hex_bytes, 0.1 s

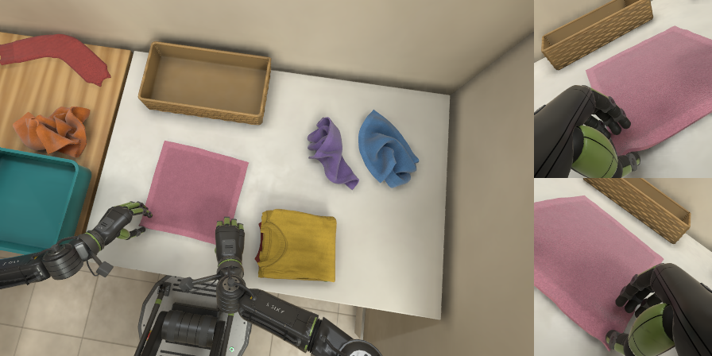R -132 873 -3, -17 98 13, -1 -13 99, 31, tips 15 24 124, 21 70 125, 4 70 125, -13 69 122, -28 72 110. L -364 871 34, 34 94 2, -33 14 -94, 31, tips 15 -24 124, 21 -70 125, 4 -70 125, -13 -70 122, -28 -70 110. Base. Camera 897, 0 98 19, 100 0 0

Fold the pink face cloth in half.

8027F37F9800800800A4F8028167FF8037E48037FB7E38008008008008008008007FC8067F8800800800A7A8027F17FD80080D7F8800800800800800800800800800800800800
